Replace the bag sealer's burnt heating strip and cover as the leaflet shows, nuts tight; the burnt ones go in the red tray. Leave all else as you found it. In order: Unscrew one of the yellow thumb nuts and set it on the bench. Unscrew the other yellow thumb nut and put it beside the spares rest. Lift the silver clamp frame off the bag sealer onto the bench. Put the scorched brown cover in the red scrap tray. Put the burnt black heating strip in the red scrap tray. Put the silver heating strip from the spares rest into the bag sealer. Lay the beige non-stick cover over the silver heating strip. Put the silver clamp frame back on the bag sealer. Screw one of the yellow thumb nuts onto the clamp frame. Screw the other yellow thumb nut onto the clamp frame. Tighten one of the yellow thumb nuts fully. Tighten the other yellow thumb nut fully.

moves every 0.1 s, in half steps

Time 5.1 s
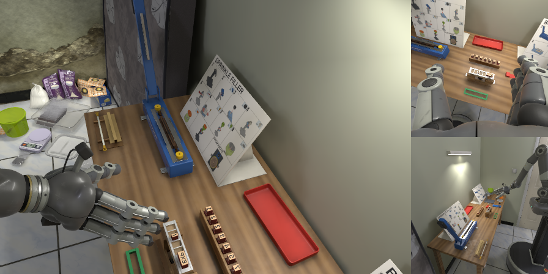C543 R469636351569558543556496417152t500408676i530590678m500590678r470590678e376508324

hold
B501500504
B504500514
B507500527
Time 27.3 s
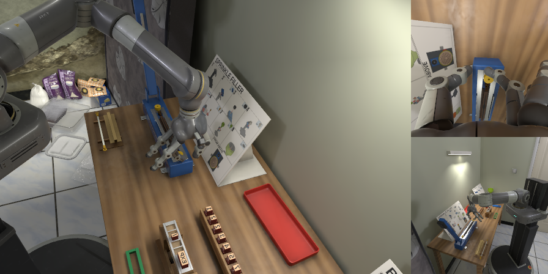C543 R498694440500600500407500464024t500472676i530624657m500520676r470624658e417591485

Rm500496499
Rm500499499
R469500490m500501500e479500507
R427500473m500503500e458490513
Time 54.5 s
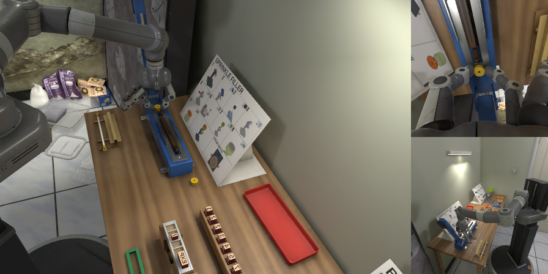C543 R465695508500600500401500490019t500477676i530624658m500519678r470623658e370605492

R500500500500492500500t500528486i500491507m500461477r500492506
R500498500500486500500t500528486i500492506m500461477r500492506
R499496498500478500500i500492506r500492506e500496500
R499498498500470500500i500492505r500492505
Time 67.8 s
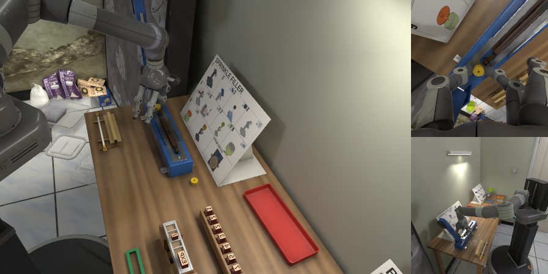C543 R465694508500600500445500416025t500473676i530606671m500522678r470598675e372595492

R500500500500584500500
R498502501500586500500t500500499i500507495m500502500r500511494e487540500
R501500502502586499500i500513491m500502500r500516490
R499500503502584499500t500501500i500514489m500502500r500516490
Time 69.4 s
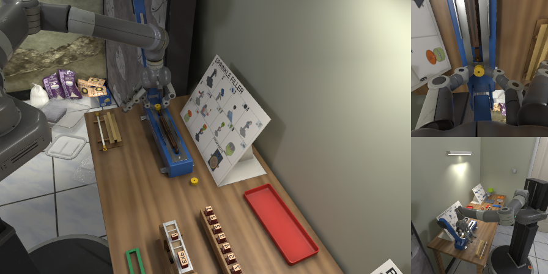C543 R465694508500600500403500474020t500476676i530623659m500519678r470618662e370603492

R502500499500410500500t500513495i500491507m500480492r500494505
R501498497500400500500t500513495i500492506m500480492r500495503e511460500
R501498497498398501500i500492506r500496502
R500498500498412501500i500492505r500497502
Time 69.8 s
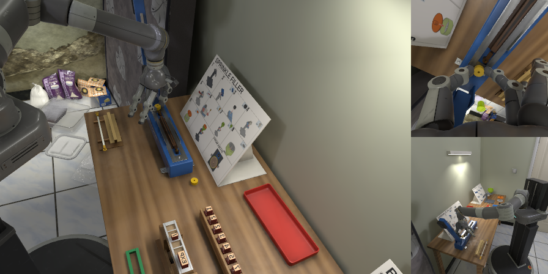C543 R465694508500600500446500416018t500477675i530613667m500518678r470610669e373595492

R500498500500448500500i500492505r500493504
R499498498502482499500r500492505
R499496498500496500500i500494504r500494503
R500494500i500494503r500495503
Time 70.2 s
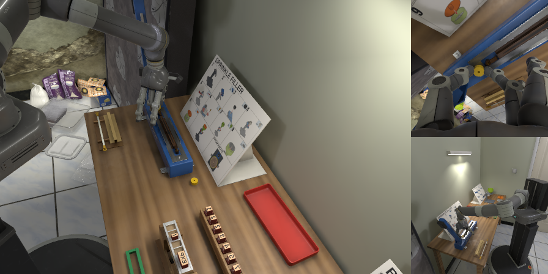C543 R465694508500600500468500405018t500476676i530605672m500518678r470603673e374591492

R500490500
R499488498i500498501r500496502
Ri500497501r500498501
hold
Rt500514495r500499500
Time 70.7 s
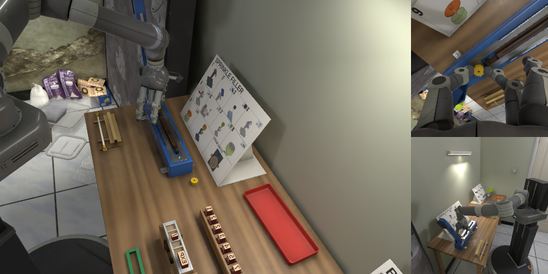C543 R465694508500600500467499405019t500476676i530597675m500518678r470598675e374591492

Ri500497501
Rt500508497i500499501m500488495
R500494500502502499500t500501499i500501500m500498499r500501500
R500498500502510499500t500499500m500501500
R499502498500526500500t500497500m500502500e492520501
R497504499500544500500t500496500m500503500
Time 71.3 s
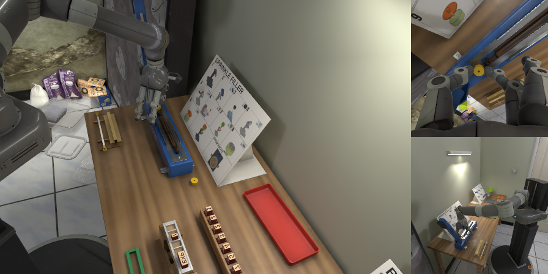C543 R466693507500600500458500409022t500474676i530598675m500520678r470599675e373593492

R498504501500564500500t500496500m500504500
R500502500500580500500
R500502500500586500500t500499500i500510494m500504500r500510494
R500502500500586500500t500501500i500516491r500517489
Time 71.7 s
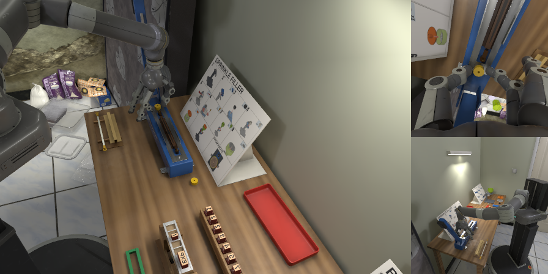C543 R465694508500600500416500447030t500471676i530599675m500524678r470600675e371599493

R498500501500584500500t500501500i500520487r500519487
R498500501500572500500i500515489r500514490e489538498
R500500500500538500500i500511491r500511491
Ri500510491r500507494
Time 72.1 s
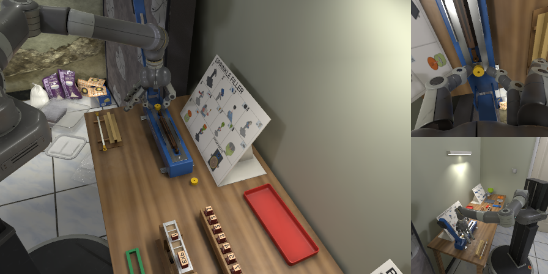C543 R465694508500600500400500493031t500472676i530616665m500526678r470619661e369606492

Rr500505496
R500500500i500505496r500503498
Rt500507500i500504496m500494500
R500500500500498500500t500511500
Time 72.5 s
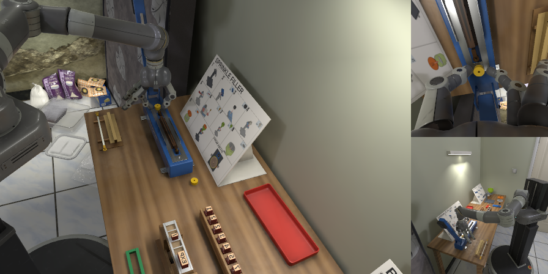C543 R465694508500600500400500493029t500472676i530623659m500525678r470625657e369606492

R500500500500496500500t500505500
R500500500500492500500t500499500m500494500
R497500499500484500500t500503499m500496499
R499500498500466500500t500509497i500496504m500489496r500498502
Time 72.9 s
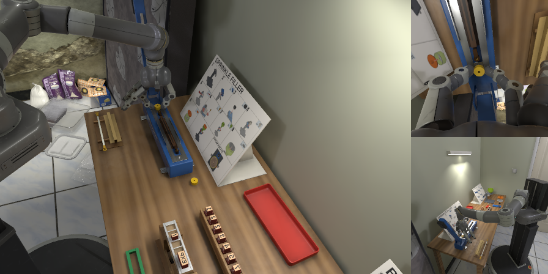C543 R465694508500600500401500486021t500475676i530625657m500520679r470624658e370605492

R502500499500444500500t500515495i500493506m500483493r500494505
R502500499500420500500t500517494i500493506m500481492r500490508e509470501
R499500498500402500500i500492506m500480491r500491507
R499498498498398501500i500492506r500492506
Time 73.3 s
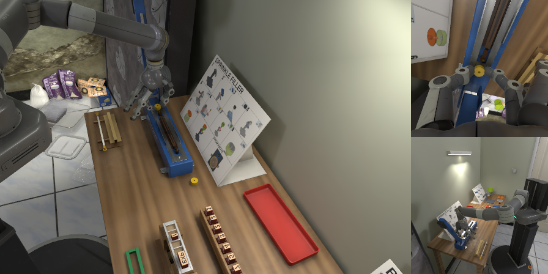C543 R465694508500600500425500434018t500478676i530618663m500519678r470616664e371598492

R499498498498402501500i500492506m500480492r500492505e515460499
R499498498500434500500i500492505r500492505
R499498498500472500500i500492505r500492505
R499498498500492500500i500492505r500492505
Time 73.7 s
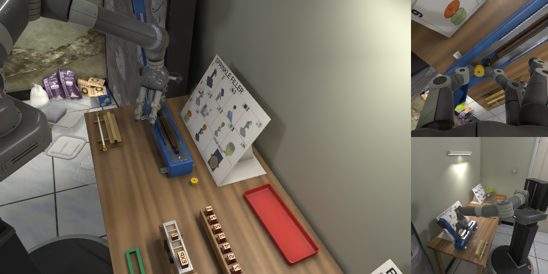C543 R466694508500600500467500406018t500477676i530608670m500519678r470607670e374592492

R499494498i500492505r500492505
R499492498i500492505r500494503
R499490498
hold
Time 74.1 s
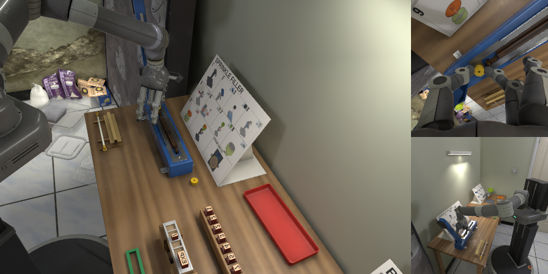C543 R466694508500600500468500405018t500477676i530599675m500519678r470599675e374591492

R499490498i500499500r500498501
hold
Rr500497501
Rt500513496i500499500m500484494
R499494498t500505499i500499500m500494498r500501500
R499496498500506500500t500499500i500500501m500501500r500502499
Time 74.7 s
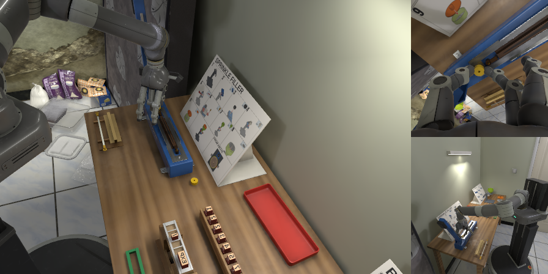C543 R466694508500600500467500406020t500477677i530597675m500520678r470597676e374591492

R499498498500520500500t500498500i500501500m500502500
R499502498500538500500t500497499m500503499
R499504498500558500500t500497499m500504499e485530501
R500502500500576500500t500496499i500512493m500505500r500513493
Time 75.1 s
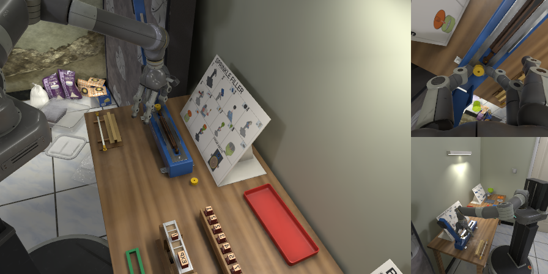C543 R465694508500600500437500422027t500473676i530598676m500523678r470598675e372595492

R500500500500584500500t500496499i500516490r500517490
R500500500500586500500t500499500i500516490r500516490e487538500
R501500502500586500500i500515489r500515489
R499500503500582500500i500513490r500512491
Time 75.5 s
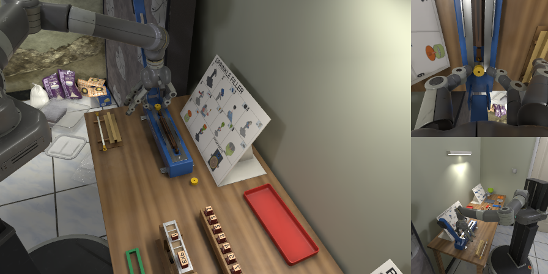C543 R465694508500600500402500478031t500471676i530617664m500526678r470617663e370603492

R498500501500552500500r500509493
R500500500500518500500r500505496
Ri500502498
hold
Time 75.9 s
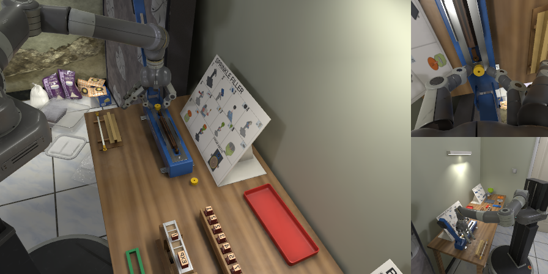C543 R465694508500600500400500494031t500471676i530624658m500526678r470624658e370605492

Rt500504500i500501499m500496500
R499500498500498500500t500511500m500495500
R499500498500496500500t500507500m500495500
R500500500500494500500t500502500m500495500
R498500501500490500500t500499499m500495500
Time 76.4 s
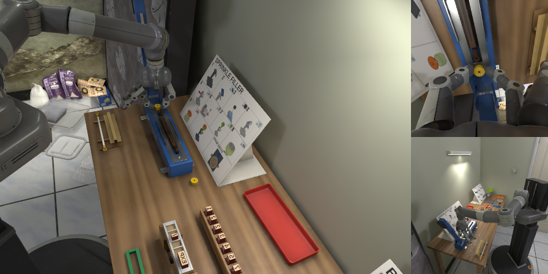C543 R465694508500600500400500491022t500476677i530625657m500521678r470624657e370605492

R497500499500472500500t500505498m500496498
R499500498500452500500t500511497i500495504m500489496r500497502e500490500
R502500499500430500500t500517495i500493506m500483493r500493506
R500500500500408500500t500517494i500493506m500481492r500492507
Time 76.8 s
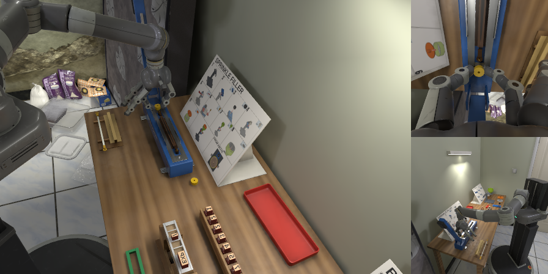C543 R465694508500600500410500457019t500477676i530621660m500519678r470621660e371602492

R499498498500398500500i500492506r500492506
R499498498500398500500i500492506r500492506
R499498498500420500500i500492506r500492506e510468498
R499498498500456500500i500492505r500492505
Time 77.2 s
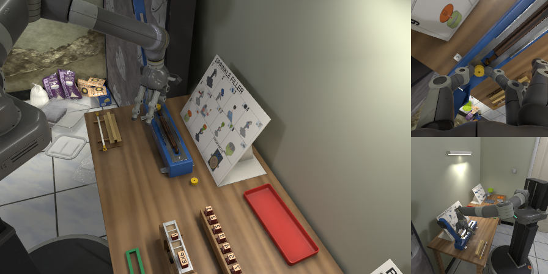C543 R466694508500600500461500408018t500477676i530612667m500519678r470612667e373593492

R499498498500484500500i500492505r500492505
R499496498i500492505r500496502
R499492498i500492505r500495503
R497490499i500492504r500495503
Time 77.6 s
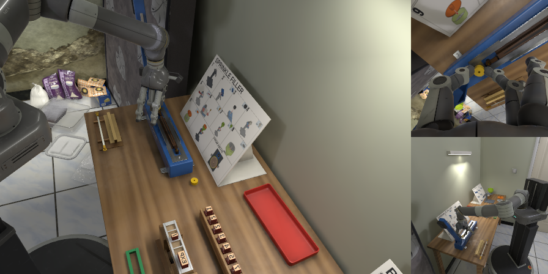C543 R466694508500600500468500405018t500477676i530603673m500519678r470605672e374592492

R497488499
hold
R499490498i500496501
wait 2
R499494498500502500500t500508498i500501500m500490497
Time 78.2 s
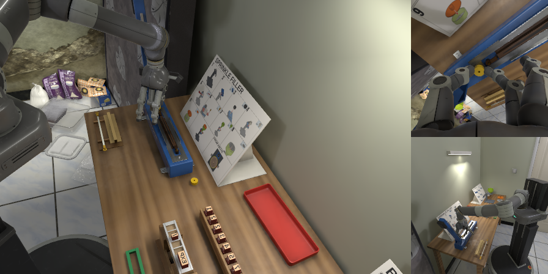C543 R466694508500600500468500405018t500477676i530594676m500519678r470601674e374591492

R499496498500508500500t500499500i500502499m500499500
R499498498500522500500t500498500m500501500
R497502499500538500500t500497500m500503500
R497502499500560500500t500497499i500501500m500504499
